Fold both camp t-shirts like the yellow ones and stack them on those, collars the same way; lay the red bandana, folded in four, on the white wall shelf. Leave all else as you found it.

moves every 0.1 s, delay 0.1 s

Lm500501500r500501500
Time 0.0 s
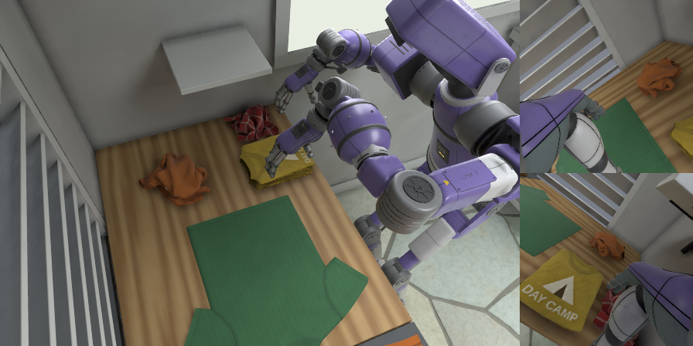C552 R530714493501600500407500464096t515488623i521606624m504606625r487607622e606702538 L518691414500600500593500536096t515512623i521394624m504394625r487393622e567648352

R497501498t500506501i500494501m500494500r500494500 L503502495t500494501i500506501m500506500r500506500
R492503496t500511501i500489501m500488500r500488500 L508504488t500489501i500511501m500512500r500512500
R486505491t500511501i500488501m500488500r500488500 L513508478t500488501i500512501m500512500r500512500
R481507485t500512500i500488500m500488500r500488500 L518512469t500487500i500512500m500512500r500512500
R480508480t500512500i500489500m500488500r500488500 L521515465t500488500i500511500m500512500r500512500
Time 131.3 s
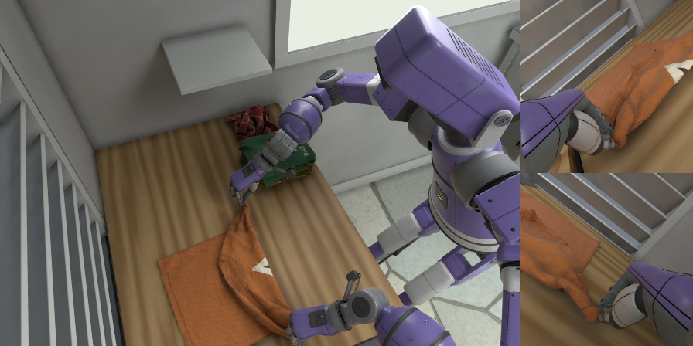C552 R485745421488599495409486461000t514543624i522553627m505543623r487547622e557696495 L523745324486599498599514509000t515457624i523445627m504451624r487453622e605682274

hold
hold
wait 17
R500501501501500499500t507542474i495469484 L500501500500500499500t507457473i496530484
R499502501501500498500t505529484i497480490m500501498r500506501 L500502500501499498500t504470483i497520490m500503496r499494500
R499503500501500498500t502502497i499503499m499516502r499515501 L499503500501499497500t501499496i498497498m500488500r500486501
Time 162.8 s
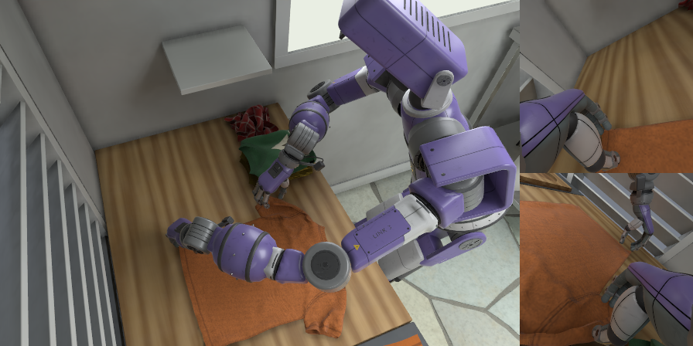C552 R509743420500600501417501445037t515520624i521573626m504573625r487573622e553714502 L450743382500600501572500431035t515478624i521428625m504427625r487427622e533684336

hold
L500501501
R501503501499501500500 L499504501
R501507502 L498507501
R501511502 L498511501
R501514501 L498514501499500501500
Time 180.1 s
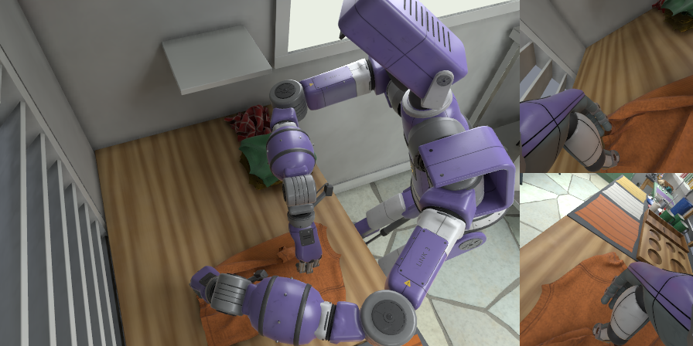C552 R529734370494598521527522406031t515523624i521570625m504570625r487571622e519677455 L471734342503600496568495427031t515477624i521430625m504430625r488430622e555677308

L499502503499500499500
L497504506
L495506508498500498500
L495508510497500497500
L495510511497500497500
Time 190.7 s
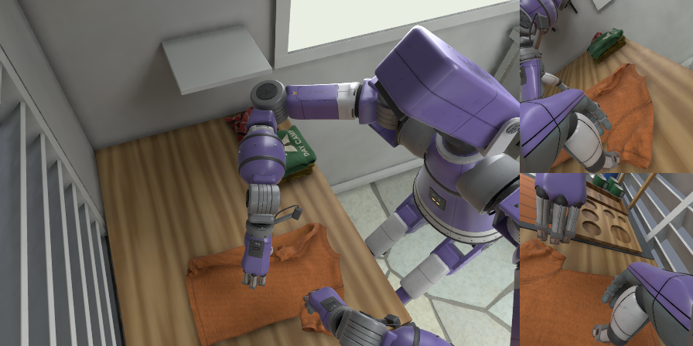C552 R500731357503599515479515403035t515522624i521571625m504572625r487573622e506672448 L538732328500600500542500409035t515478624i521428625m504428626r488428622e612684276

R497500508501502500500 L495500506500502501500 B500502508
R497500506 L496500505 B500502506
R498500505 L498500503500501500500 B500501504
L499500501
hold
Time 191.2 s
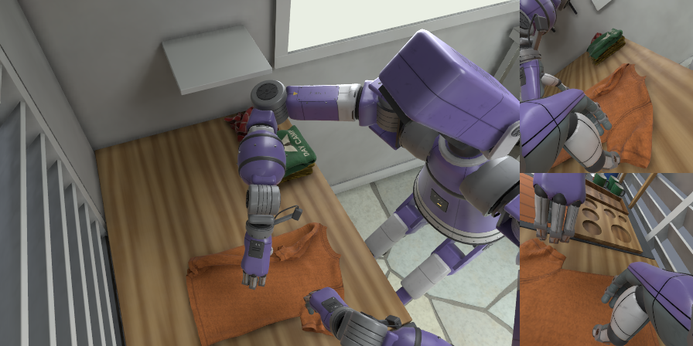C552 R500731357503599515479516403035t515522624i521571625m504572625r487573622e506671447 L538732328500600500542500409035t515478624i521428625m504428626r488428622e613685276

hold
R500500500
hold
hold
R494500494499499500500 L501501501
R486501487498498500500 L502502502500501500500
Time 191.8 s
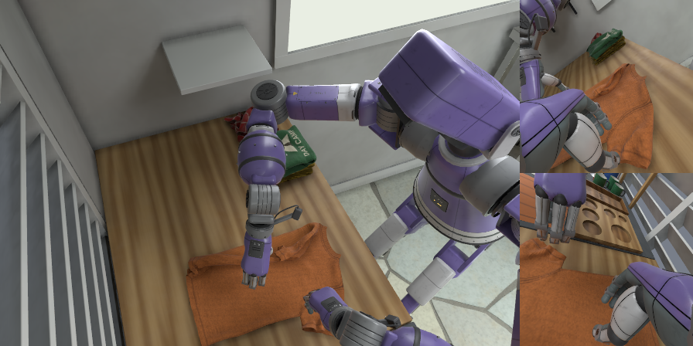C552 R499731356503599515480515403035t515522624i521571625m504572625r487573622e506671446 L538732328500600500542500409035t515478624i521428625m504428626r488428622e613685276

R479502480496498501500 L503504503500502500500
R473502474495497501500 L503505504500502500500
R471501473495497501500 L503504504500502500500
R471501473495497501500 L504504504500502500500
R471502473495497501500 L504504505501502499500
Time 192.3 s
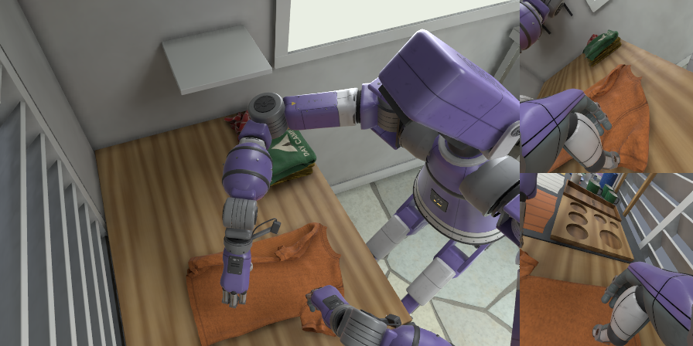C552 R486732344501600508484508402035t515522624i521571625m504572625r487573622e505674437 L539734330499600500539500408035t515478624i521428625m504428626r488428622e613686276

R471502473495497501500e499504470 L503504505501502499500
R477502478496497501500e500502475 L502504503500502500500
R483501484496498501500 L502503502
R491500492 L502501501500501500500
hold
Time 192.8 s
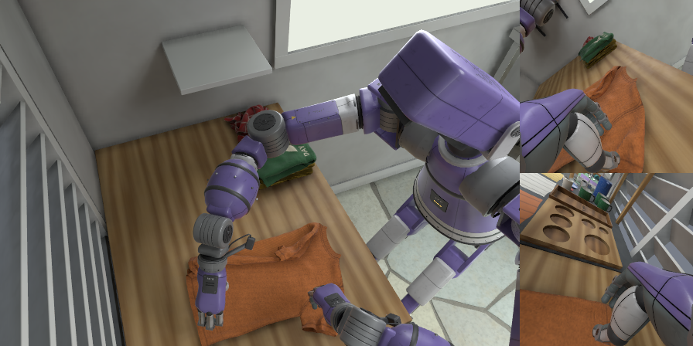C552 R474733332500600500489500401035t515522624i521571625m504572625r487573622e505676423 L541736332500600500535500406035t515478624i521428625m504428626r488428622e613687276

R500500500 L500500500
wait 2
R499502499500499500500 L501501501
R498503498500497500500 L501502502
R497505496500495500500 L502504502
R496507494500494500500 L503505502
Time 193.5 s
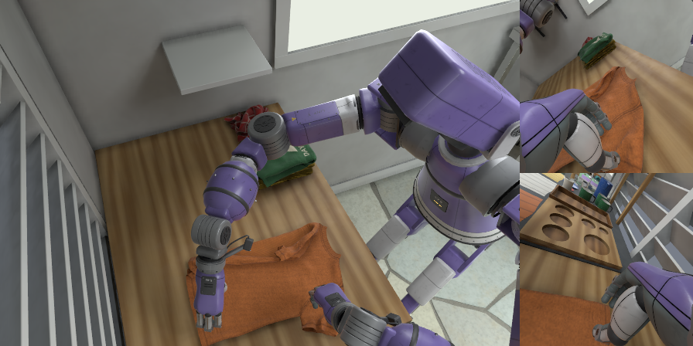C552 R473734331500600500492500400035t515522624i521571625m504572625r487573622e505677421 L541736332500600500535500406035t515478624i521428625m504428626r488428622e613688277

R497509493500494500500 L504507503
R497509494500494500500 L504508503
R497511495500494500500 L503509503
R497513495500494500500 L503510502
R497515495501495500500 L502512502
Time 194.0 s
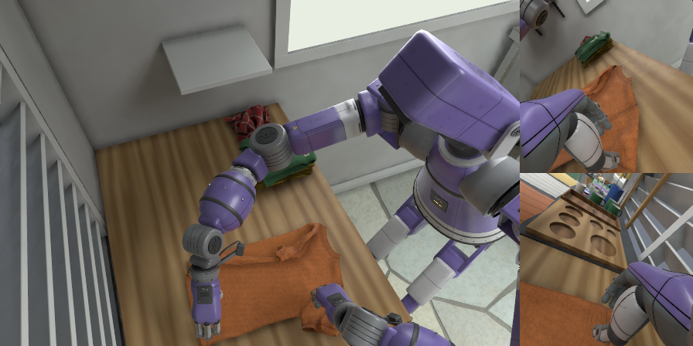C552 R471739328501600500504500400035t515522624i521571625m504572625r487573622e507681412 L543741334500600500535500406035t515478624i521428625m504428626r488428622e614690277

R497516496500496501500 L502513501
R499518498500497501500 L501514501
R499517499500498500500 L501515501
R499513499 L501513501
R500510499 L500509500
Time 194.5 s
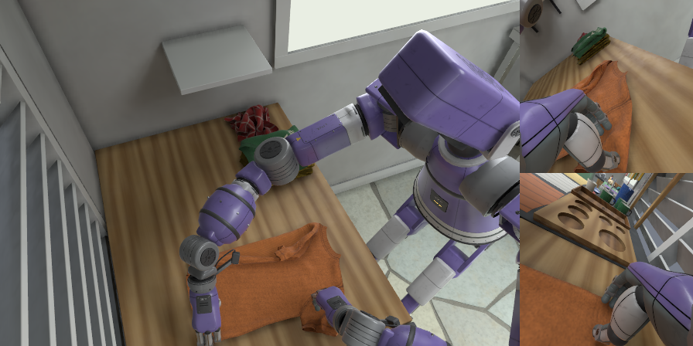C552 R470748326500600500510500401035t515522624i521571625m504572625r487573622e510684405 L544748335500600500535500406035t515478624i521428625m504428626r488428622e615693279

R500506500 L500504500
hold
Lm500499500
Ri500501501
Rt500503501i500499501m500498501r500497500 Lt500497500i500502500m500503500r500503500
R500502502t500505500i500496500m500496500r500495500 L499501501t500495500i500504500m500505500r500506500
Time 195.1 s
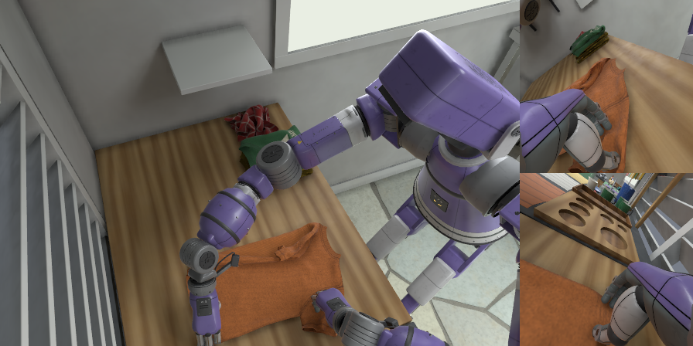C552 R470749326500600500510500400035t515521624i521571626m504571625r487572622e511685405 L544750335500600500535500406034t515478624i521428625m504429625r488429622e615693279

R500502503i500495500m500495500r500495500 L499501502i500504500m500505500
R500503504t500506500i500494500m500494500r500495500 L499501502t500495500i500504500m500505500r500506500
R500502504i500495500m500495500r500495500 L499501503t500496500i500504500m500505500r500506500
R500502504t500504500i500494500m500495500r500494500 L499501503t500496500i500504500m500505500r500506500
R499503503t500505500i500494500m500495500r500494500 L498501503t500496500i500504500m500505500r500506500
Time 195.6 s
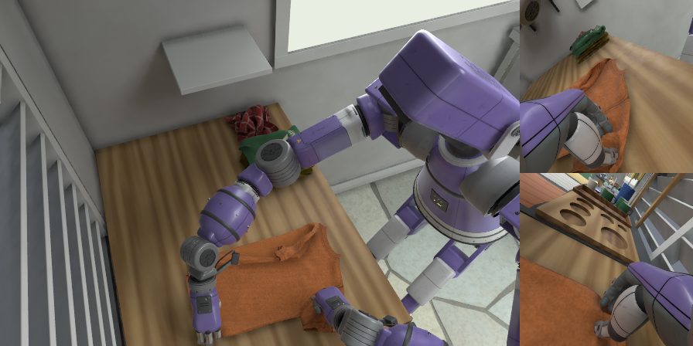C552 R470749328500600500510500400022t515527625i521564626m504564625r487564622e510685407 L544750336500600500535500406022t515472624i521434625m504436625r488438622e614694279

R499503504t500505500i500494500m500495500r500494500 L498501503t500495500i500504500m500505500r500506500
R500503504t500505500i500494500m500495500r500494500 L499501503t500495500i500504500m500505500r500506500
R500503504t500506500i500494500m500495500r500494500 L499501503t500495500i500504500m500505500r500506500
R500503504t500505500i500493500m500495500r500494500 L499501503t501495500i500504500m500505500r500506500
R500503504t500506500i500493499m500495500r500494500 L498501503t501495500i500504500m500505500r500506499
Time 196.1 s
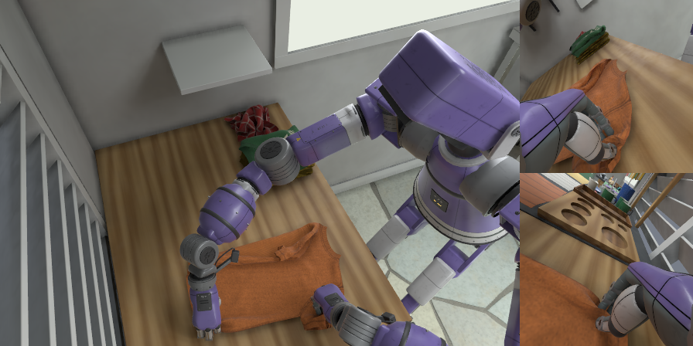C552 R470749329500600499510499400007t515534625i521556626m504556625r487555622e510685408 L543750337500600500535500406008t515466625i521441625m504444625r487447622e613694280

R499503504t500506500i500492498m500494500r500494500 Lt500494500i500504500m500505500r500505499
Rt500507499m500494499r500495499 L499502501t500494500i500504500m500505500
Rt500508499m500494499 Lt500493499i500504500m500506499
Rt502520493i499487495m501494497 Lt500494499i500505500m500505499
R500503502t504536482i497478489m502490494 L500502500t500497499i500505500m500502499
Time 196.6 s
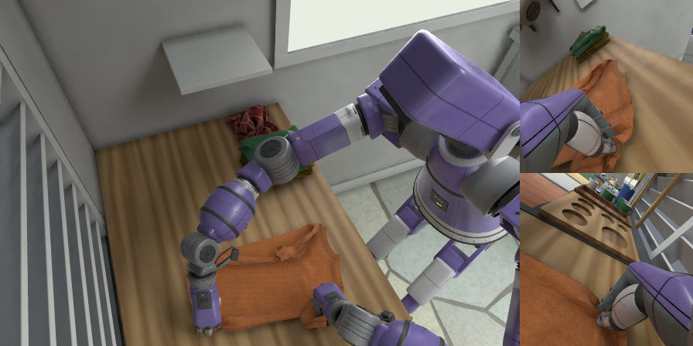C552 R470749330500600499510499401000t515537626i521552626m503550626r487547621e510685409 L543749338500600500535500406000t515463626i521446626m503449626r487453621e613694280

Rt507548470i496470483m502486491 Li500506499
Rt507546471i495471484 Lt501486496i499506498m501505498
R500503501 Lt503469487i498515493m501510495
Lt506455475i497523487m502514492
Rt507545472 Lt507452471i497527485m502516491
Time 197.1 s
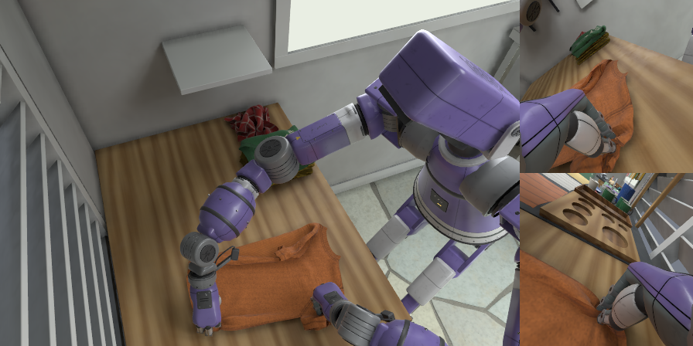C552 R470749330500600499510499401000t515540625i522551626m503550625r487547621e509685410 L543749338500600500535500406000t514461625i521448626m502451626r487453621e613694280

L499500500
R499501501 L499497501498500499500
R499499501500500500500 L499494502497500499500m501516491
R499498501498500500500 L498490503496500499500e491491499
R500497501497500500500 L498489504495500498500
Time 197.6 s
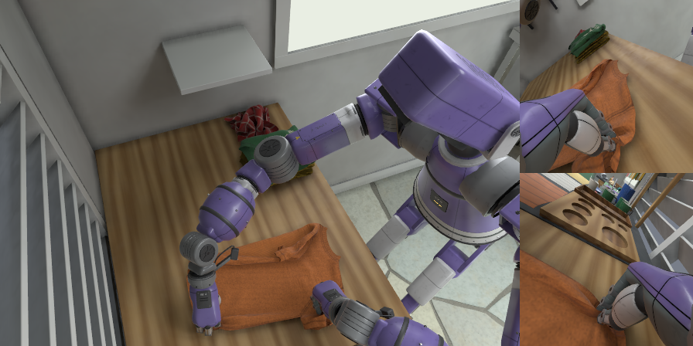C552 R470749330500600498510498401000t515540625i522551626m503550625r487547621e509685411 L542747339501600496535496407000t515460625i522448626m504450626r487453621e610692280

R500497502497500500500m502486492 L498490506494500498500
R499498502497500500500 L497491508494500498500
R498497502496500499500 L496492509495500498500
R499498502496500499500 L496494509495500498500
R500499501496500500500 L497496508496500498500
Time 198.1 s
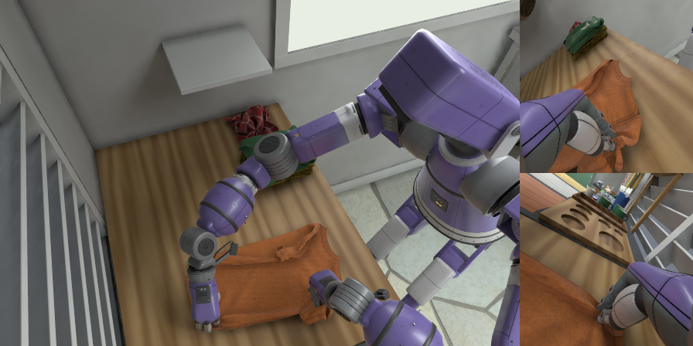C552 R470747331501600493510493401000t515540625i522551626m504550625r487547621e509686413 L541743342505599487535486407000t515460625i522448626m504450626r487453621e604690281

L498497505498500499500
R500500501 L499499502
hold
hold
hold
R499500501498500499500 L498498504499500499500
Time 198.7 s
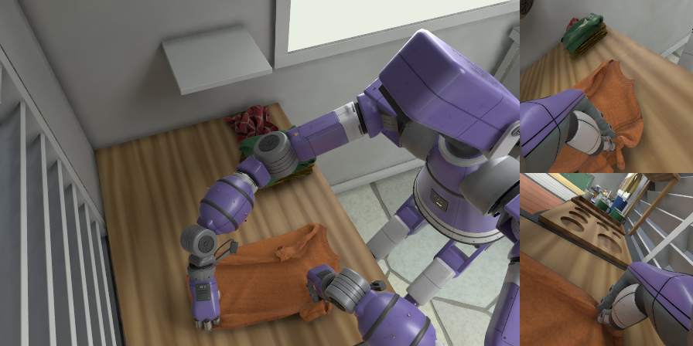C552 R470747331501599490510490401000t515540625i522551626m504550625r487547621e509687415 L540742344506599484535483408000t515460625i522448626m504450626r487453621e600689282

R499499502496500499500 L496495509497500499500
R498499504495500499500 L494492515496500499500
R498498505493500499500 L493492518495500498500
R498498505492500499500 L492493521493500497500
R498499506492500500500 L491495522493500497500
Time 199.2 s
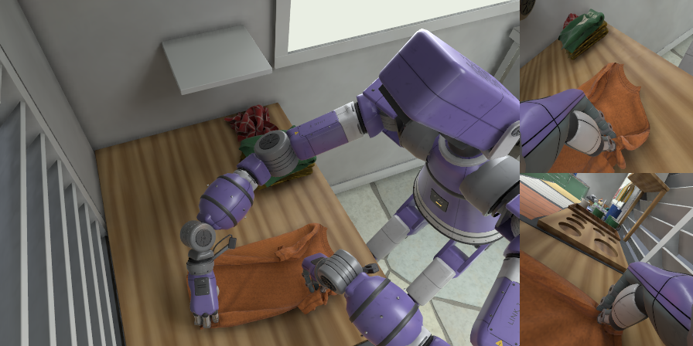C552 R469746333502598481510481402000t515540625i522551626m504550625r487547621e510689418 L538738351509597477534476409000t515460625i522448626m504450626r487453621e593688286

R498500506492500499500e501505511 L491499522492500497500
R497500506492500499500 L491502522492500497500
R497501506493500499500 L491505522492500497500
R498502506493500499500 L491507521492500498500
R497502507492500499500 L492510520492500498500
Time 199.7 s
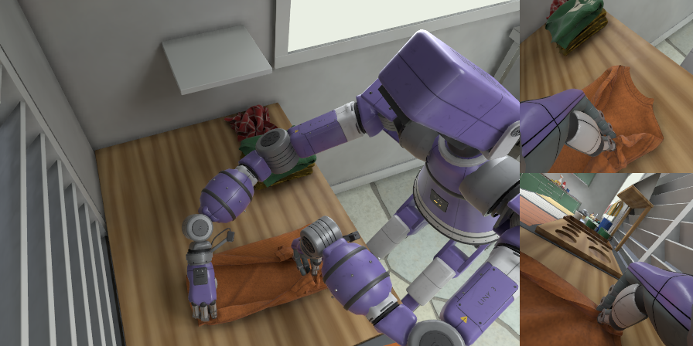C552 R467746335504594465510465407000t515540625i522551626m504550625r487547621e511693424 L533739363515591462532459415000t515460625i522448626m504450626r487453621e575686302

R497503508491500499500 L492512519493500497500
R498503507493500499500 L494511514494500498500e486498521
R498502504495500500500 L496509509496500499500
R499501502497500500500 L498505504
hold
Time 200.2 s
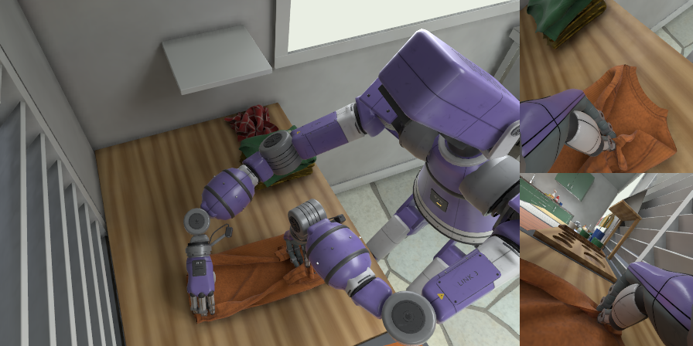C552 R466747338504589455509455411000t515540625i522551626m504550625r487547621e513697426 L530744369518587453531450419000t515459625i522448626m504450626r487453621e569686311

hold
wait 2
L500500502
L499500503
R499500501 L499501505501500500500
L499501506502500500500
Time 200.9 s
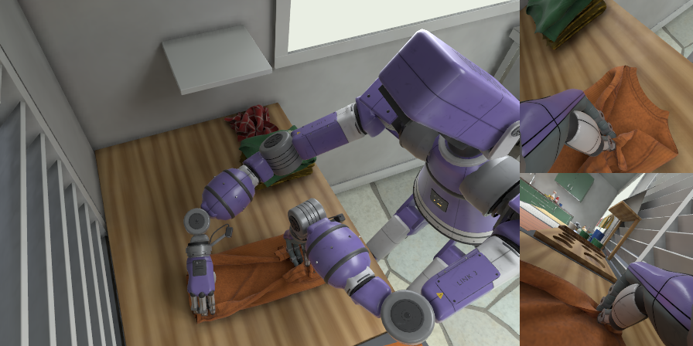C552 R466747338505589455509455411000t515540625i522551626m504550625r487547621e513697426 L530744370518587454531450419000t515459625i522448626m504450626r487453621e569686312

R498500501 L499500507502501501500
L499500507
R499500501 L499500505501500500500
L499500504
hold
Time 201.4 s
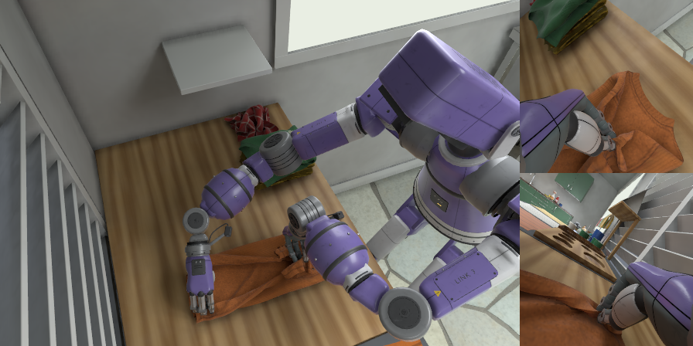C552 R466747339505589455509455411000t515540625i522551626m504550625r487547621e513697425 L529744373517588456531453418000t515459625i522448626m504450626r487453621e568687314

hold
hold
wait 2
R499499500502500500500t507543474i496472485m501487493r500501501 L500499499502500501500t506456473i497526486m501515491
R499498500505500500500t504527486i498485493m501496496r500508501 L500498499504500502500t504472485i498514492m500505495r499493501
R500497500506500501500t501500497i499506498m499511499r499514501 L500498499504500502500t501500497i499494499m500489498r499485501
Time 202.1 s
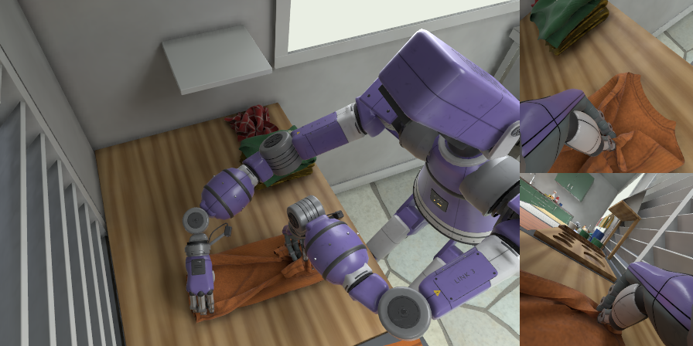C552 R466747339505590456509456411000t515540625i522551626m504551626r487547621e513696425 L529744374517589457531454417000t515459625i522448626m504450626r487453621e568688313

R500496501505501501500t499484500i497518500m499514500r500524501 L500497500504500502500t500517500i499485499m500482499r500483500
R499496501505501501500t499480501i495521500m499518501r501516500 L500497500504500501500t500520501i499483500m501483500
R499496501506500501500i497514500m500511501r501508499 L501496499504500501500t500517501m500489500r501490500
R500495500506500500500t500494500i499504499m500505500 L501496498504499501500t500506500i500496500m500496500
R500496501505501500500i500499500 L500495499504499502500t500501500
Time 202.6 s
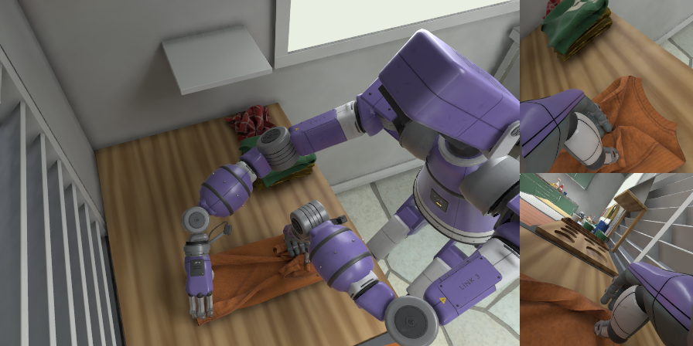C552 R465745340503594466509466407031t515524624i521571625m504570625r488570622e511693427 L529743374514592464533461414031t515476624i521430625m504430625r487433622e571689310

R500495501505501501500t500501500 L500495499504499502500t500499500
R500495502505501501500t500501500 L501495498503499501500m500501500
R500493501506501500500 L501492496504498501500
R500490502506502500500 L501489493505497502500
R500486505507504500500 L501485488506496503500
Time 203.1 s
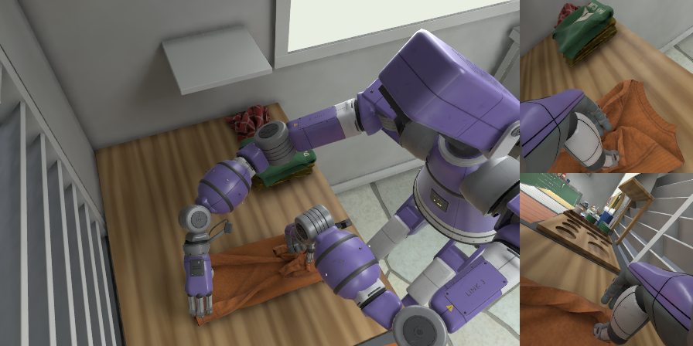C552 R465742341502597477507477403031t515524624i521570625m504570625r488570622e508688428 L529739372512595472537470412031t515476624i521430625m504430625r488430622e575689304

R499484509509506501500 L501482484508495504500
R499484510508508500500e493480513 L501483481509493504500
R498486512506509500500 L501485479508491503500
R498488514504511500500 L501488479506491503500
R498491513503511499500 L501491480505491503500
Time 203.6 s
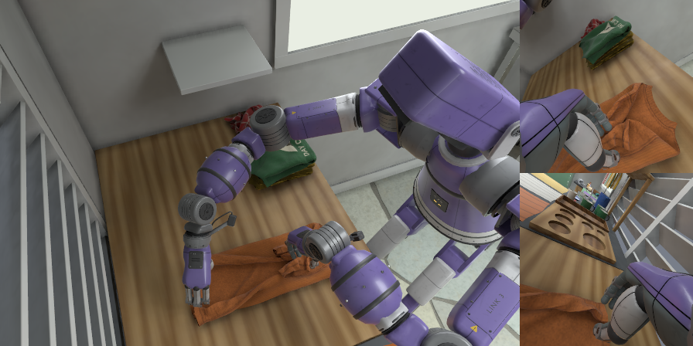C552 R465735346499599489495489401031t515524624i521570625m504570625r488570622e506680434 L530731364508599486548484414031t515476624i521430625m504430625r488430622e583689294

R498494511502509499500 L500494484504492502500
R499496507501507500500 L499496488502495501500
R500499504 L499498494501497501500
hold
hold
